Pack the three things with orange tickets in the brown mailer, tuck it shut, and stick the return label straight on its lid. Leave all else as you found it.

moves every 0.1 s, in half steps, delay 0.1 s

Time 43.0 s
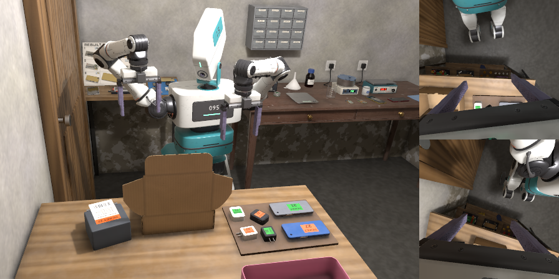C526 R440640593500600500593500536128e396599648 L536656581500600500593500536128e578603642

hold
R500496500 L500496500
R500488500e500488500 L500488500e500488500
R500478500e500476500 L500478500e500476500
R500468500e498466500 L500468500e502466500
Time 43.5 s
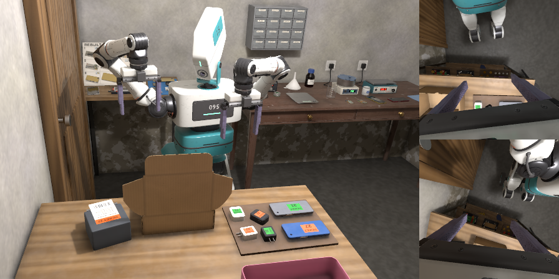C526 R440638593500600500593500536128e396598648 L536654581500600500593500536128e578602642

R500460500e500460500 L500460500e500460500
R500452500e502456500 L500452500e498458500
R500450500e504456499 L500450500e496458501
R500454500e502458500 L500454500e498460502
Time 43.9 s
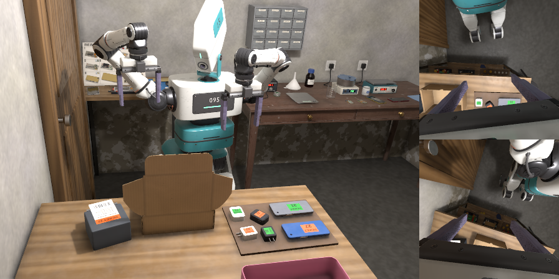C526 R440628593500600500593500536128e397589648 L536644581500600500593500536128e578594642

R500460500e500460500 L500460500e500460500
R500460500e498460500 L500460500e500460500
R500460500e500460500 L500460500e500460500
R500462500e500462500 L500462500e500460500
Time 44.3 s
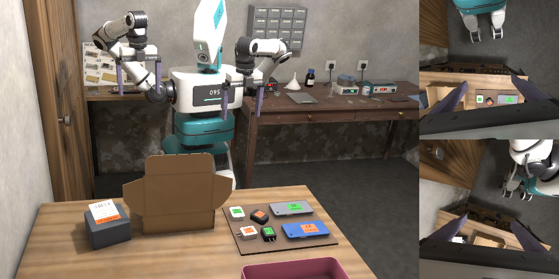C526 R440618593500600500593500536128e397580648 L536635581500600500593500536128e577584642

R500464500e498462500 L500464500e502462500
R500462500e498462500 L500462500e502460500
R500460500e500460500 L500460500e500460500
R500460500e500460500 L500458500e500460500
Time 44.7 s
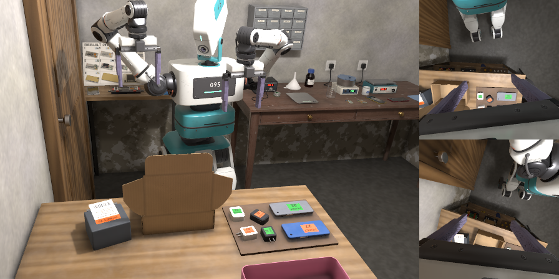C526 R440610593500600500593500536128e397571648 L536626581500600500593500536128e578576642

R500460500e500460500 L500460500e500460500
R500462500e500460500 L500462500e500460500
R500462500e500460500 L500462500e500460500
R500460500e500460500 L500460500e500460500
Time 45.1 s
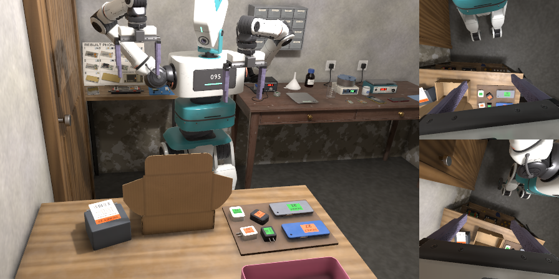C526 R440601593500600500593500536128e397562648 L536617582500600500593500536128e577567642

R500460500e500460500 L500460500e500460500
R500462500e500460500 L500462500e500460500
R500468500e498462502 L500468500e502462498
R500476500e496468501 L500476500e506466499
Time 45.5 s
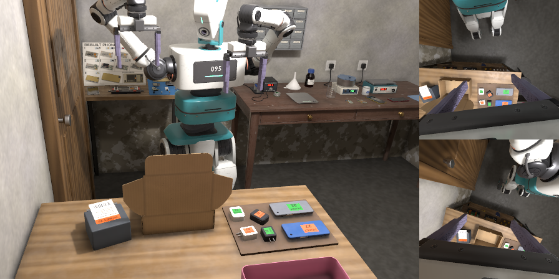C526 R440592593500600500593500536128e397553648 L536608582500600500593500536128e577558642

R500486500e496482499 L500488500e504480499
R500496500
hold
hold
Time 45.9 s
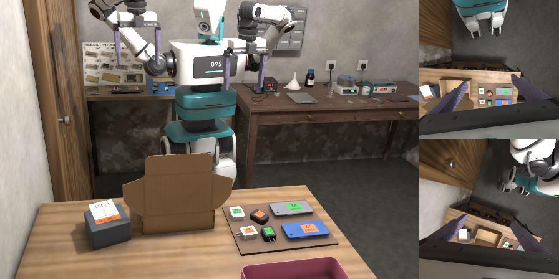C526 R440590593500600500593500536128e396549648 L536607582500600500593500536128e578553642

hold
L500498500
R505498513507494487460e479522485
R512496539521484468460e449556469
R525494538526480444460
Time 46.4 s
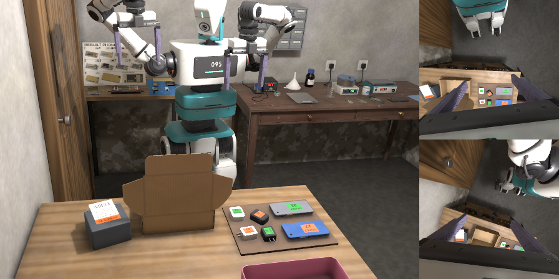C526 R441590595508600504591491540128e394551647 L536606582500600500593500536128e578553642

R545492509523484427460
R561488480523494419460e445600448
R570480459524504415460e456606446
R568472449527510418460e466614446
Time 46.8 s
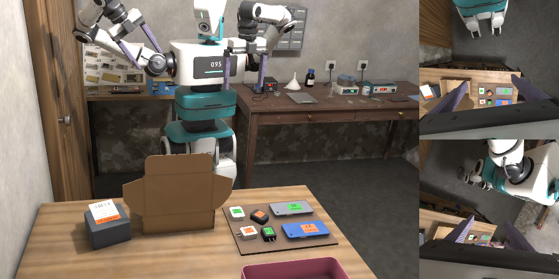C526 R452587596558578523567438541083e381571637 L536606581500600500593500536128e578553642

R560466445532512423460e480608447
R553464441540512427476e490596457
R545462442546510428500e494568478
R536466442551506431500e500544482
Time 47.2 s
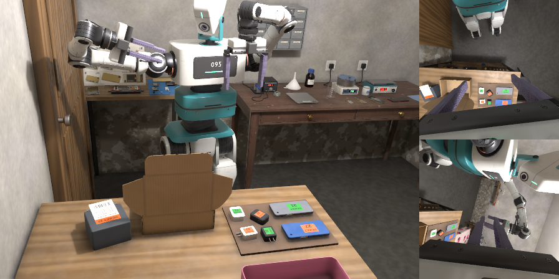C526 R464580583592524531521403514026e376594626 L536606581500600500593500536128e578553642

R530474445555500434500
R529484459556488436500
R532494484554472438500
R529498516542462443500
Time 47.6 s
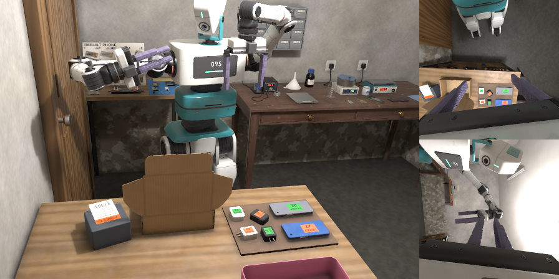C526 R471575573587464533472408472026e377606619 L536606581500600500593500536128e578553642

R526502552524456454500e547604452
R518502561509462467500e544588466
R507502534503480484500
R502500511
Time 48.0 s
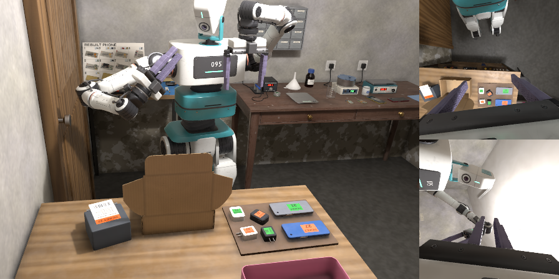C526 R476575583559434546458426447026e387627609 L536606581500600500593500536128e578553642

hold
hold
B502500497
B509500488
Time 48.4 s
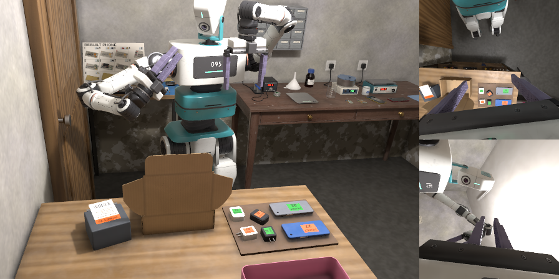C526 R476575583559434546458426447026e387629608 L536606581500600500593500536128e578553642

B518500474
R499502496 L499502496 B528499459
R497502495 B536498447
B543497438
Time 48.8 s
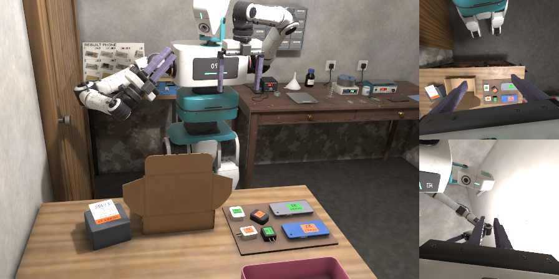C526 R470575577563434540454426451026e384628610 L529606570500600500596500527128e577553630

L498500498 B547497432
L498500498 B548497429
B547497430
B545497434
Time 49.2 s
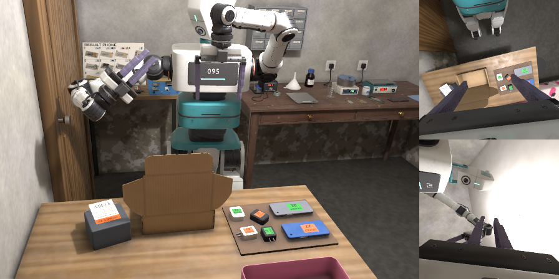C526 R453575565570434526444426462026e377628616 L509606546500600500600500506128e569553595

B540498441
B533498451
B524499464
B515500478
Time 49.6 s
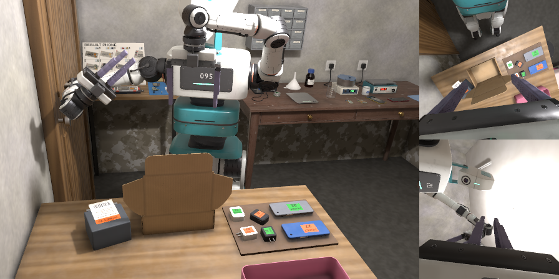C526 R437576559574434514439426472026e371628622 L490606530500600500599500489128e556553567

R504498503 L504498503
hold
hold
R500500500 L500500500
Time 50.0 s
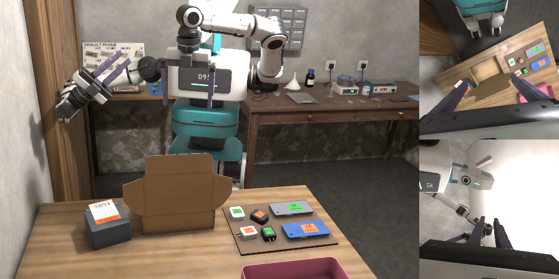C526 R436575559574434512438426474026e370628623 L488606528500600500599500487128e553553561

hold
hold
hold
hold
hold
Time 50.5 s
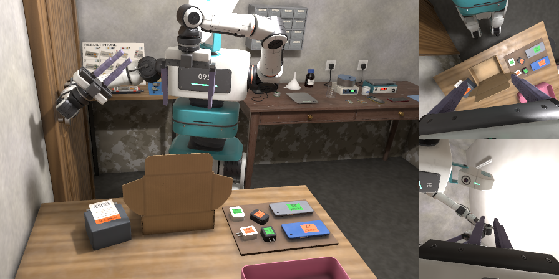C526 R436575559574434512438426473026e370628623 L488606528500600500599500487128e554553561

R493494445522506494500e511528488 L533526490500482500464
R484490390544510487500e521550480 L567554481500464500500
R478494367553510480500e517538475 L589568475500454500500
R475502364557510479500 L593572474500450500500
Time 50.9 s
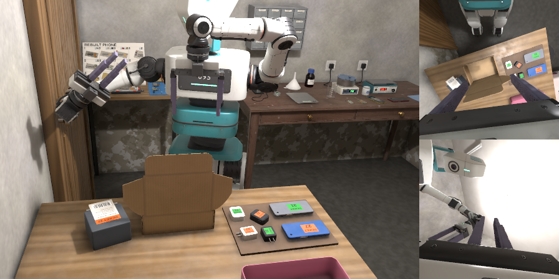C526 R433574543569428495432437462026e372634621 L497614525500600500600500505114e561553560

R466510366558508477500 L595572477500450500500
R462518366558506475500 L595572477502450500500e577512504
R464526366559504473500 L595574475502450500500
R464532368559502471500 L595572475500450500500
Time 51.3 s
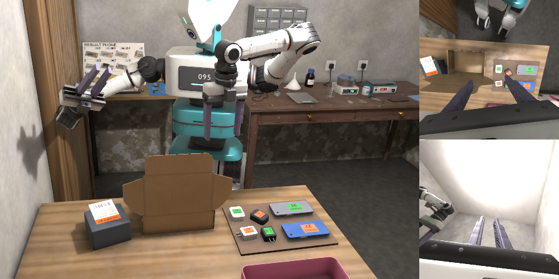C526 R426577514555427460422471445026e375638615 L518630520499600500590500543092e580556560

R462540370560500467500e511502468 L595574475500450498500e572542498
R461546373560500465500e512498464 L593574474500450498500e575558493
R463552374561498464500e514498460 L594574472500448500500e572562497
R466556377562498458500e518494455 L595572475498448500500e569564502
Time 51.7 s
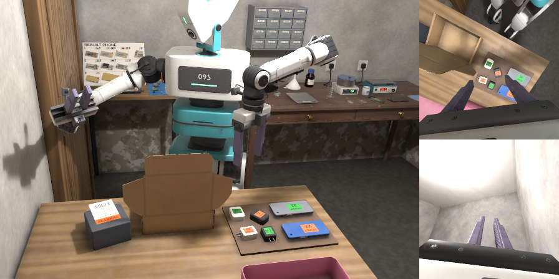C526 R418586486539439431421516441026e378639607 L539647514499600501567500574092e596565559

R468562379565498454500 L595572475498450498500e566570506
R473566382567498451500 L595572475500450498500e555562509
R480572390572498447500 L595574475500450500500e550560514
R489576404574496448500 L595574475500450500500e542554515
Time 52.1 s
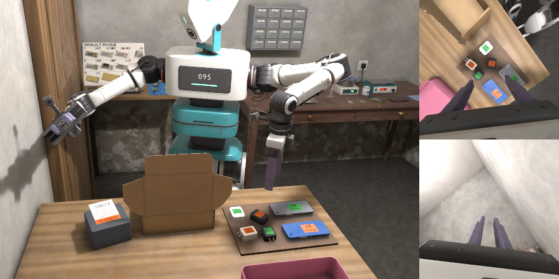C526 R412599460524468409438567460026e382636596 L560663508500600500533500594092e610580561

R501578427576496450500 L595574475500450500500e538556516
R511580449578498451500 L593572474498450498500e530550514
R525584477581498455500 L587568475498452498500
R536582503582496460500 L574558478498460500500
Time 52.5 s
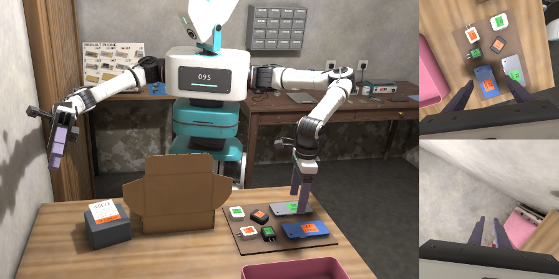C526 R413617446524514404471596507026e386627584 L581680503500600500495500600092e619592564

R547580538583494466500 L543534488498478500500
R555574569584492470500 L515510497
R554560597584492477500e523450470
R553544617584488481500e522444472 L498498500500500500500
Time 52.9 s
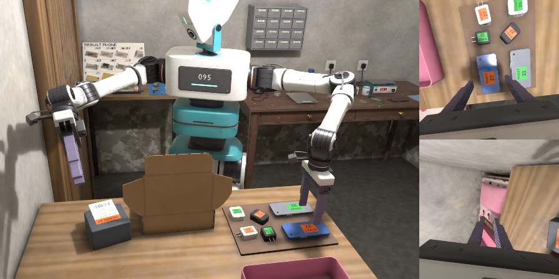C526 R424633456537560429493578562026e392618576 L589686501500600500481500598092e621596565

R544526632580486486500
R534510640577486491500
R523496644572484497500e522456484 Le500498500
R513490633565484501500
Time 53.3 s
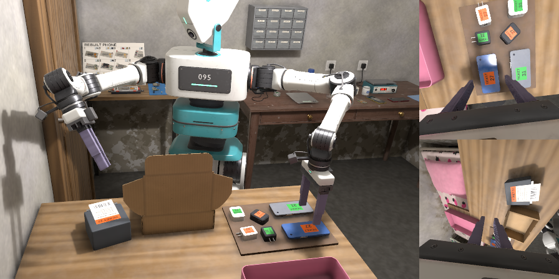C526 R434637485549584478491531595026e397608571 L589686501500600500481500598092e621596565

R507514583547486501500
R507550526529490500500
R508574483514496501500
R507578465506498501500
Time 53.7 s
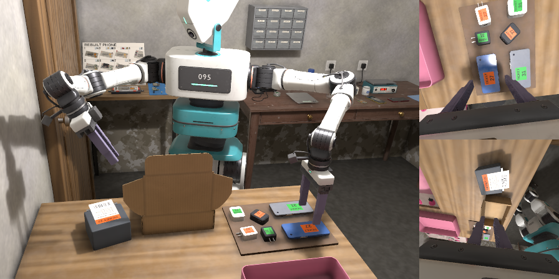C526 R436643499550586508483501599026e402604567 L589686501500600500481500598092e621596565

R505550476
R502516490
hold
hold
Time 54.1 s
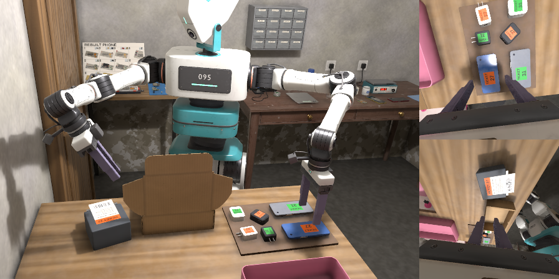C526 R437652495550586510482499598026e411606562 L589686501500600500481500598092e621596565

R498500500
hold
L500512500
L498534500
